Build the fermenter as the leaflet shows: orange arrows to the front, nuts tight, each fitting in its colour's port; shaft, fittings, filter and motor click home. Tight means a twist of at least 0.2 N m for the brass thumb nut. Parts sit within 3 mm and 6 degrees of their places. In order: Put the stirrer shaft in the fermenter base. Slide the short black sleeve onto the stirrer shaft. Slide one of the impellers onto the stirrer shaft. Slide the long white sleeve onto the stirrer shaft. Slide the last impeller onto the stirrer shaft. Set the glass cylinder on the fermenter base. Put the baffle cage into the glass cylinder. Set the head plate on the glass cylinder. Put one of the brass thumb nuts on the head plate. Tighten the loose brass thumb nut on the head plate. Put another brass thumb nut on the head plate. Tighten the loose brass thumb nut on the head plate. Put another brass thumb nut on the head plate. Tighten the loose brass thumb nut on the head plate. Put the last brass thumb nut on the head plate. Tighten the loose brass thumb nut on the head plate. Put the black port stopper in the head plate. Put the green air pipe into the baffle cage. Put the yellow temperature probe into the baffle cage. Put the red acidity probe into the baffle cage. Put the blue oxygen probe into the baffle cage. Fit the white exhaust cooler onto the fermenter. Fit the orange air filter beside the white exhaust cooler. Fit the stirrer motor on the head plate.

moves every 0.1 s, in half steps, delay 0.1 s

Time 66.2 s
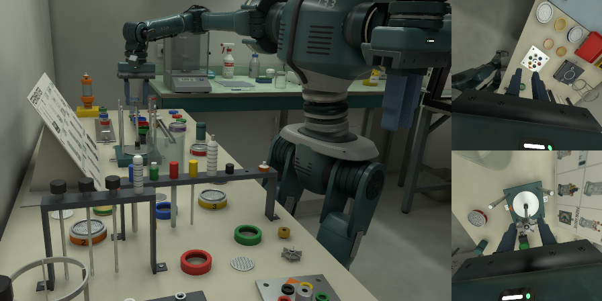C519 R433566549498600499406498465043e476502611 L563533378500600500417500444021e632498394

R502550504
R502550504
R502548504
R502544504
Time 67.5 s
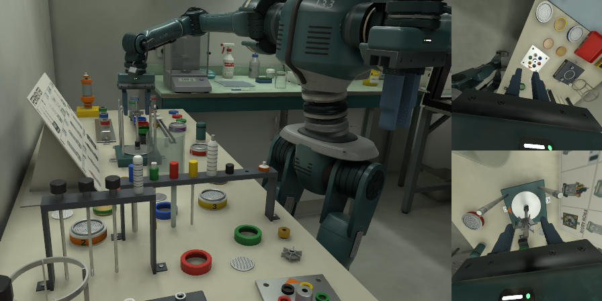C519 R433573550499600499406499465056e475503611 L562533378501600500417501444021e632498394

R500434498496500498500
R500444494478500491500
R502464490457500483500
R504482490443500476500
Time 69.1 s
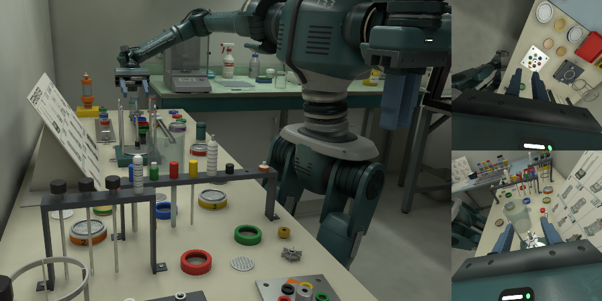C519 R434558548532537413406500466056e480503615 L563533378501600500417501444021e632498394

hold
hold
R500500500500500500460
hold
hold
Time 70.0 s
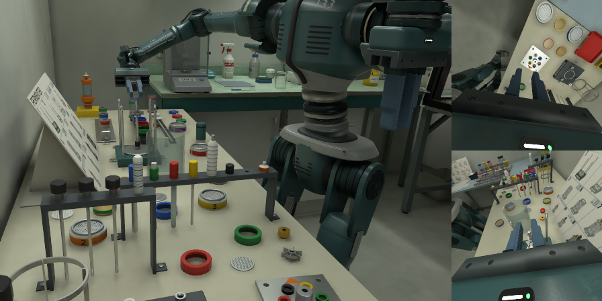C519 R434558548532537413406500466016e480503615 L563533378501600500417501444021e632498394

hold
R500508500
R500524498500500498500
R500534498
R502538500
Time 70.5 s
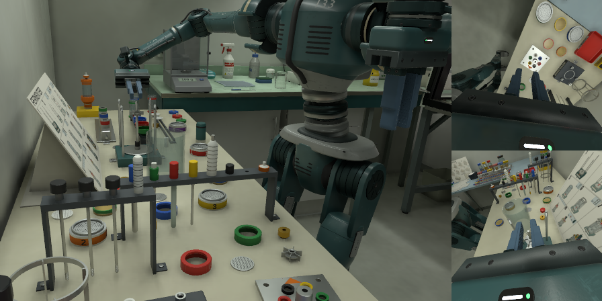C519 R434561548532536413406500466016e478504613 L563533378500600500417501444021e632498394

R500536500
R502532500
R500522500
R500512500
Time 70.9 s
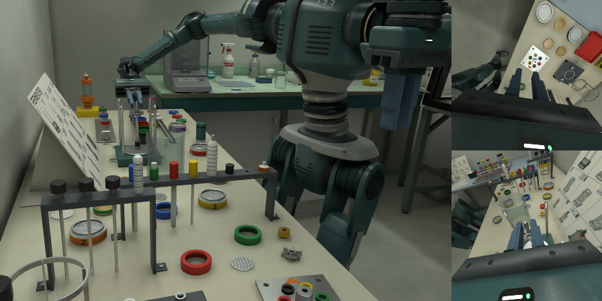C519 R434568548532536413406501466016e476506611 L563533378501600500417501444021e632498394

hold
hold
R500500502500498500500
hold
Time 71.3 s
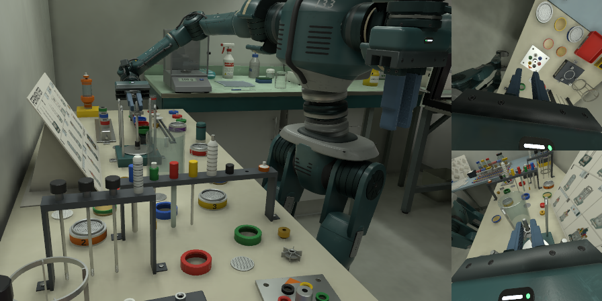C519 R434569548532536412406500466016e476506611 L563533378500600500417501444021e632498394

hold
hold
R500518500
R500536500
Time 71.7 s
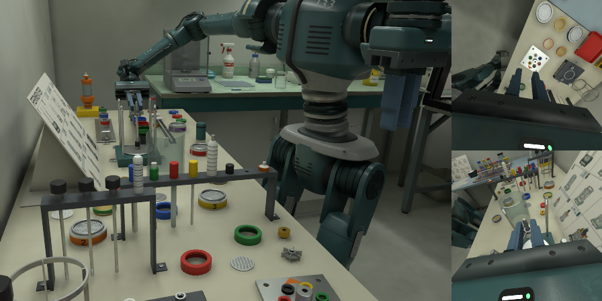C519 R434569548533536413406500465016e475507610 L563533378500600500417501444021e632498394

R502554502
R502566504
R500570504
R502570504
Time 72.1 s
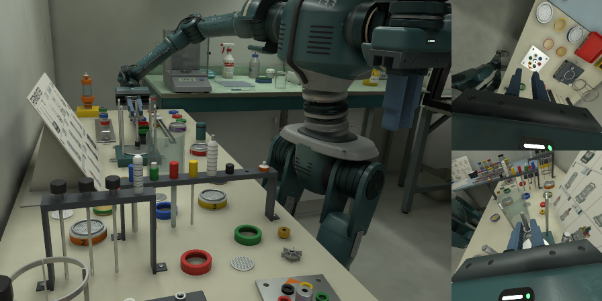C519 R434575547533533412406499465016e472511606 L563533378500600500417500444021e632498394

R502568504
R502568504
R502568504
R502568506
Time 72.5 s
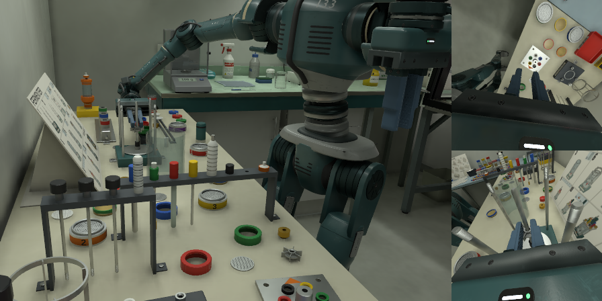C519 R434585547533533412406499465016e469517602 L563533378500600500417500444021e632498394

R502564506
R502558504
R502544504
hold
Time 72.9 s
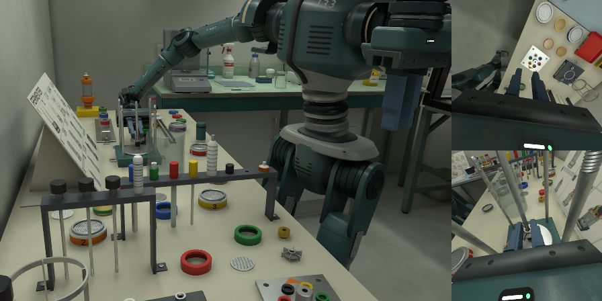C519 R434591547533532411406499465016e468522598 L563533378500600500417500444021e632498394

hold
hold
hold
R502522504e500488504
R502508504e502476512
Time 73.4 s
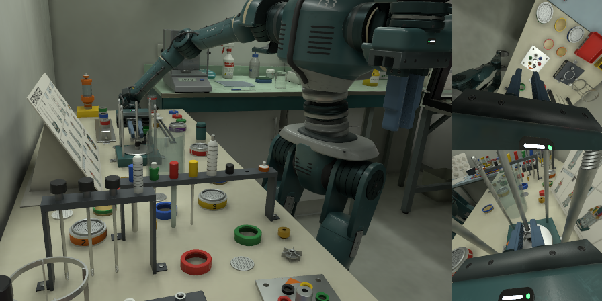C519 R434591547533532411406499465016e468521598 L563533378500600500417500444021e632498394

R502504504
R502498504
R500474502498500500500
R500442500492500498500
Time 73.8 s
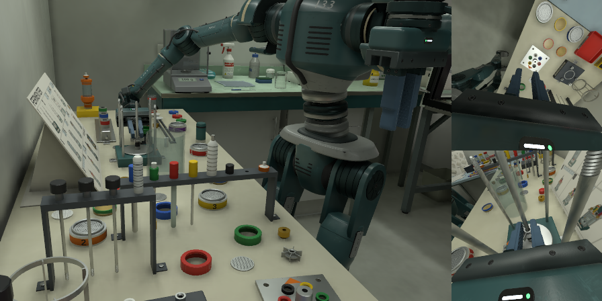C519 R434590547533535412406500465016e469518601 L562533378501600500417501444021e632498393

R498412498
R498398498
R498392498
R498394500
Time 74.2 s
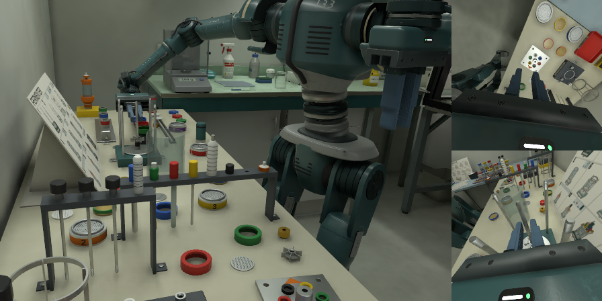C519 R434572547533532411406500465016e475507610 L563533378500600500417501444021e632498393

R498404500
R500420500
R500440498
R500458500498500500500
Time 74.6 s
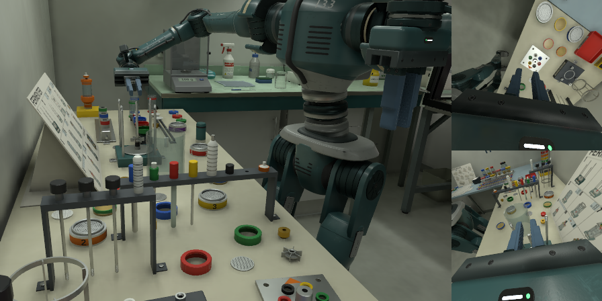C519 R434553547533532411406500465016e481502615 L563533378501600500417501444021e632498393

R498478500
hold
hold
hold
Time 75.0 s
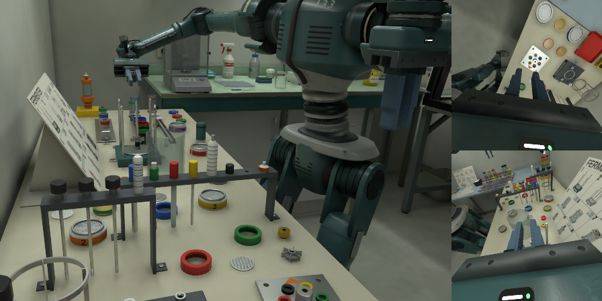C519 R433549547533532411406499465016e481502616 L563533378501600500417501444021e632498394

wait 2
B500501499
B501504497
B503509494
B505514490
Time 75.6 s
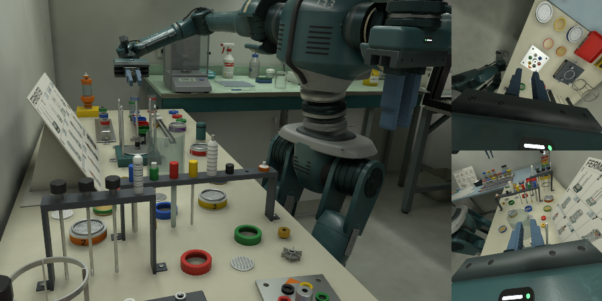C519 R434549547532532411406499466016e483502615 L562533377501600500417501444021e632498391

B507519487
B509523484
B510527482
B511530479
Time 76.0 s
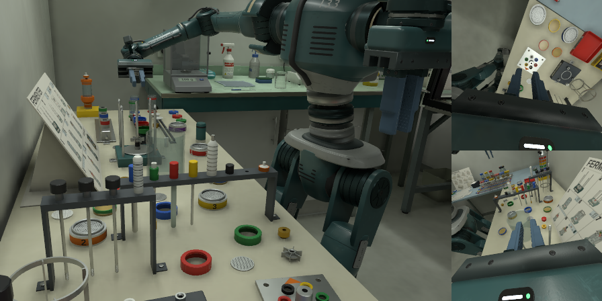C519 R438549544529532410405499470016e490502609 L559533369501600500415501448021e629498379

B512533477
B512535476
B513537475
B514538474
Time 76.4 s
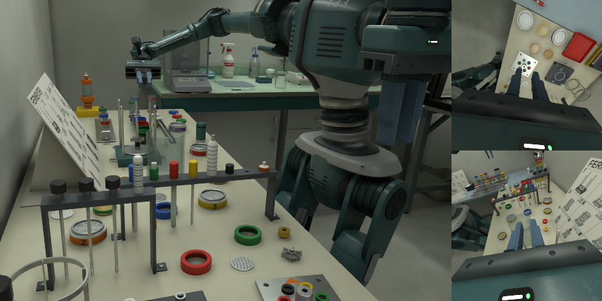C519 R444549539523532408403499476016e501502600 L553533356501600500411501454021e623498361

B514538473
B514537474
B513536475
B512535476
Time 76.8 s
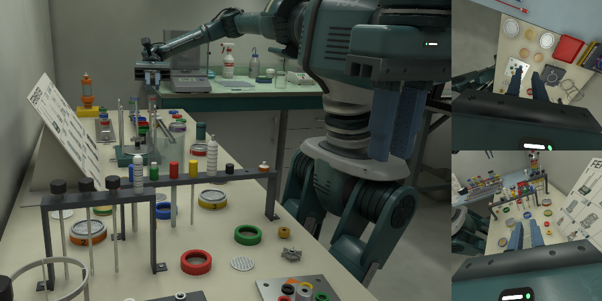C519 R451549532515532406401499484016e512502589 L545533341501600500408501461021e616498341

B511532478
B511529480
B510526482
B508523484
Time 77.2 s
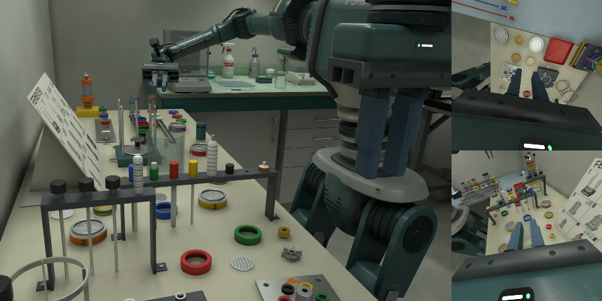C519 R456549526509532406400499490016e520502580 L538533330501600500406501467021e608498326

B506518487
B505513491
B503508494
B501504497
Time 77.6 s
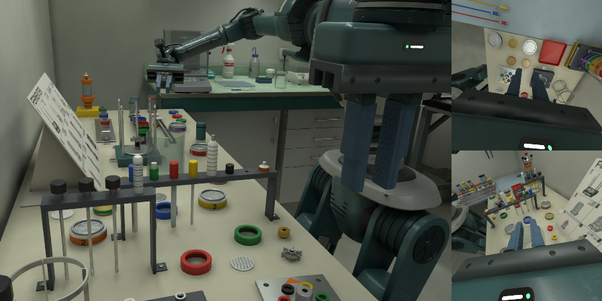C519 R458549523506532405400499493016e524502575 L534533324501600500405501470021e605498318

hold
hold
hold
hold
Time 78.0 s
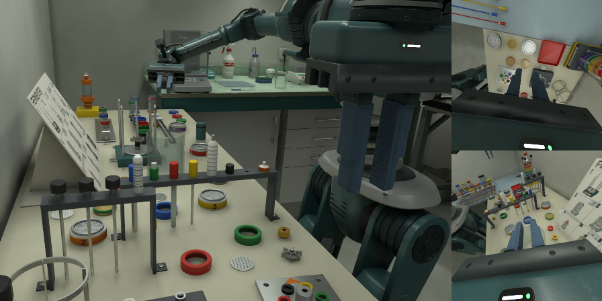C519 R459549523506532405400499494016e524502575 L533533324501600500405501470021e605498318

hold
hold
R495506520513510501526
R489514544527522499500
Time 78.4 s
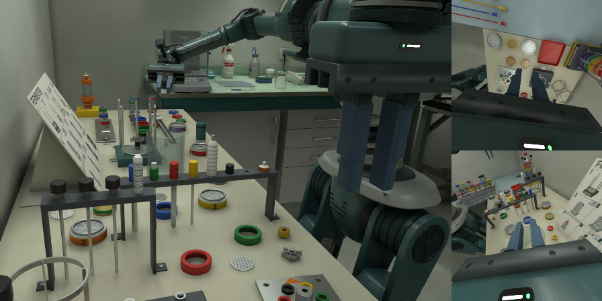C519 R458549524503535406400500496021e526501575 L533533323501600500405501470021e605498318

R485520568541534497500
R482524579548540495500
R482524588550542493500
R482522590551542489500
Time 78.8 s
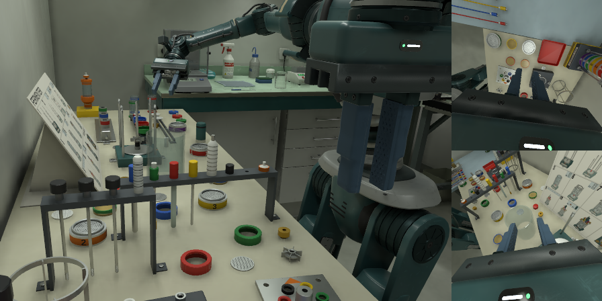C519 R455554540482563424403500523042e536497578 L533533323501600500405501470021e605498318

R482522590549542483500
R484522589546542479500
R489524590545542474500
R491524591543542468500
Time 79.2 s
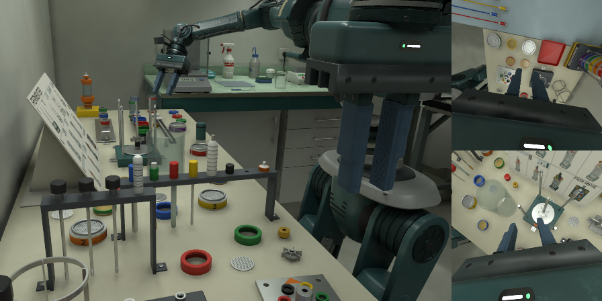C519 R452559559475587458415501552042e538493578 L533533323501600500405501470021e605498318

R493532591540542464500
R495540588538542465500
R497558582536540466500
R499576573532536471500
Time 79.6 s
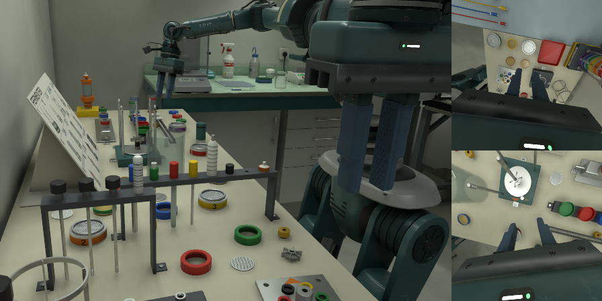C519 R450567578491599489435502576042e528497576 L533533323501600500405501470021e605498318

R500596548522524480500
R502604524511510489500
R502598508
R502584501502500499500
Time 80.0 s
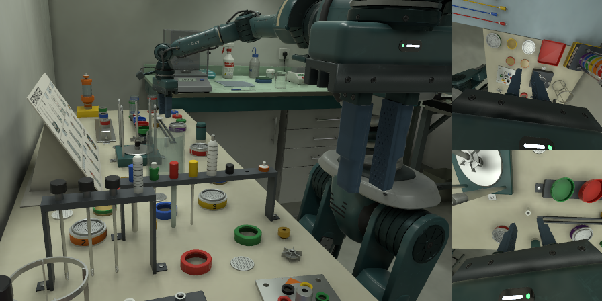C519 R450587585500600500444500583042e519506572 L533533323501600500405501470021e605498318

R502562499
R502542499
R500522500
hold
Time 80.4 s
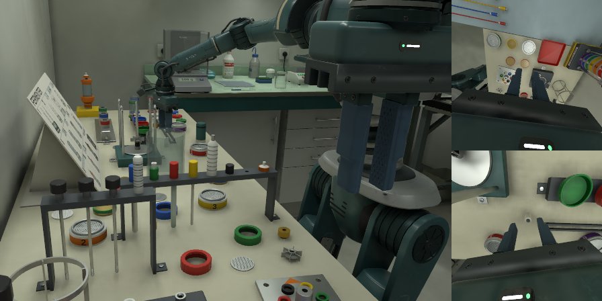C519 R450597584500600500444500583042e517510571 L533533323501600500405501470021e605498318

hold
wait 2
R503514503
R506528507
R505536505
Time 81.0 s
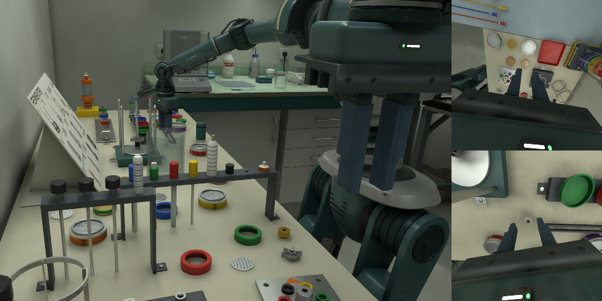C519 R451599585500600500444500583042e516511570 L533533323501600500405501470021e605498318

R503532503
R502528501
R501522502
R500514500
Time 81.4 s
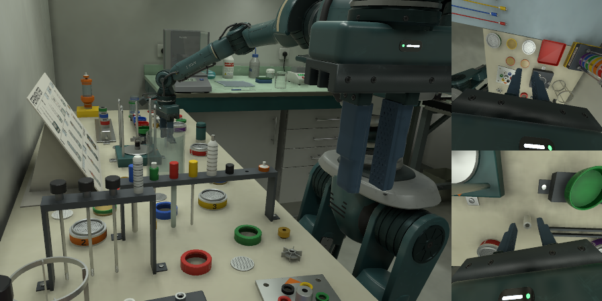C519 R451606586500600500444500583042e514514569 L533533323501600500405501470021e605498318

hold
hold
hold
hold
R499498502
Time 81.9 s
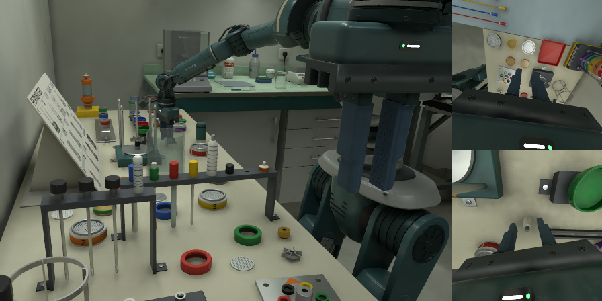C519 R451607585500600500444500583042e514515568 L533533323501600500405501470021e605498318

R498496501
hold
R500498500
hold
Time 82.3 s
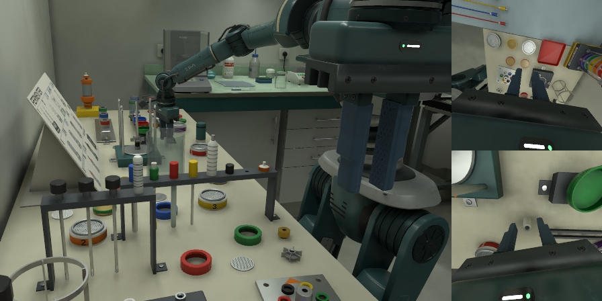C519 R451606586500600500444500583042e514515568 L533533323501600500405501470021e605498318

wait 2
R500500500500502500496
hold
R500500500500500500496
hold
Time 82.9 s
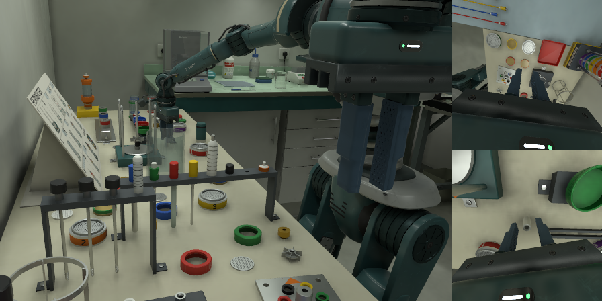C519 R451606586500600500444500583034e514515569 L533533323501600500405501470021e605498318

R500500500500500500496
hold
R500500500500500500496
hold
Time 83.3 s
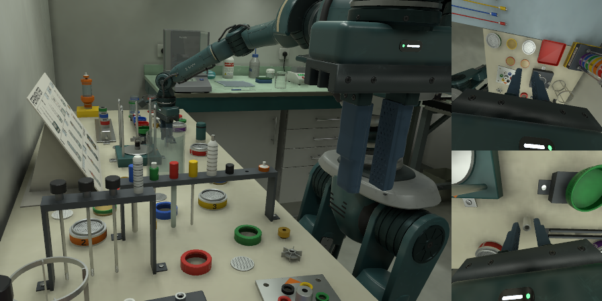C519 R451606586500600500444500583026e514515569 L533533323501600500405501470021e605498318

R500500500500500500496
hold
R500500500500500500496
hold
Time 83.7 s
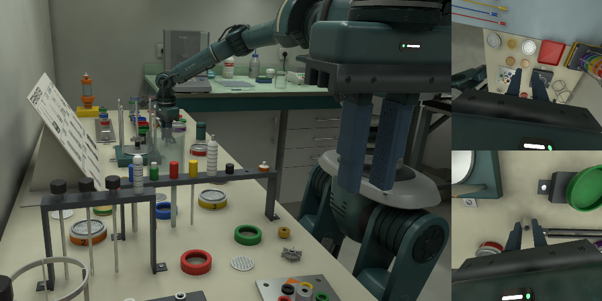C519 R451606586500600500444500583018e514515569 L533533323501600500405501470021e605498318

R500500500500500500496
hold
R500500500500500500496
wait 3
R500470500
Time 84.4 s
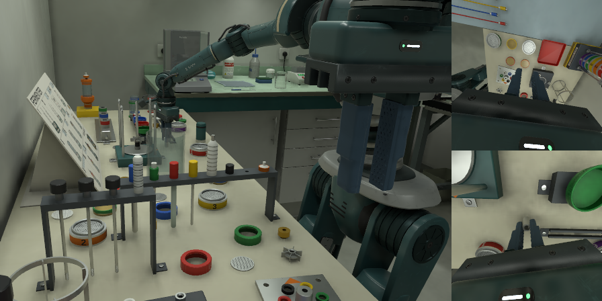C519 R451606586500600500444500583015e514515569 L533533323501600500405501470021e605498318

R500436500
R500406500
R499394498
R498388499
